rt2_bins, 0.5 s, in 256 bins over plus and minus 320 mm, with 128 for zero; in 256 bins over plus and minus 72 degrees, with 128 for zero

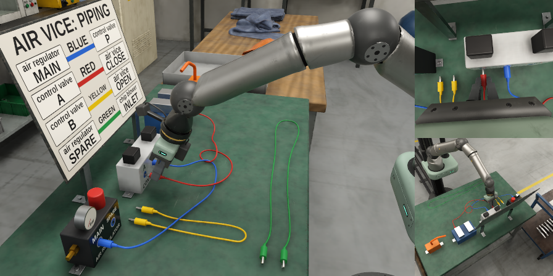R 734 198 50, 37 0 -93, 0 -100 0, 12. Camera 451 863 567, 20 -84 -50, -97 -24 1

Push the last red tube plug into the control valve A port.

0 131 128 128 128 128 128 254
